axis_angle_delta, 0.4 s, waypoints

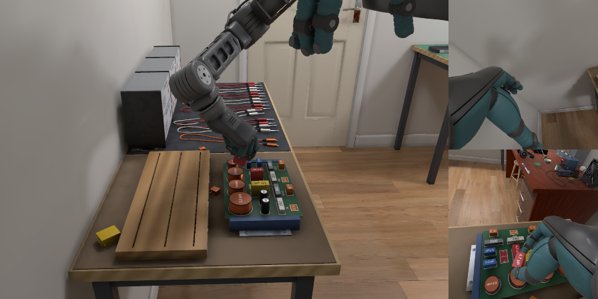R 327 -200 99, -21 -31 -93, -57 81 -14, 15, tips 15 26 124, 16 67 125, 6 45 63, -10 43 55. L 449 242 459, 0 0 -100, -100 0 0, 96, tips 15 12 123, 21 -106 124, 4 -106 125, -12 -107 122. Base. Camera 702 497 514, -38 -81 -45, -90 43 -1

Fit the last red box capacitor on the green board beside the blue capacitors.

right position: -3.2 -0.3 0.3; rotation: -0.23 0.49 0.84 22.6; gripper: 0.0; thumb: 0.1 1.3 -0.3; index: 0.2 -1.2 -0.3; middle: 0.0 -0.1 0.1; ring: 0.0 -0.1 0.1
left position: 0.0 0.0 0.0
base: 0.0 0.0 0.0
